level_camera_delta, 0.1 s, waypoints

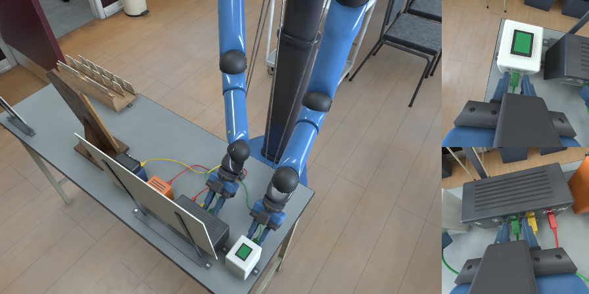R -43 981 539, -42 71 -56, -80 0 60, 29. L 99 981 432, -38 78 -50, -80 0 60, 29. Base. Camera 1035, -1 77 64, 100 1 0

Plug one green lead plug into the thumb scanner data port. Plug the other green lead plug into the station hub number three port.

R500488500501501499500 L500488500500500500500 B500500500
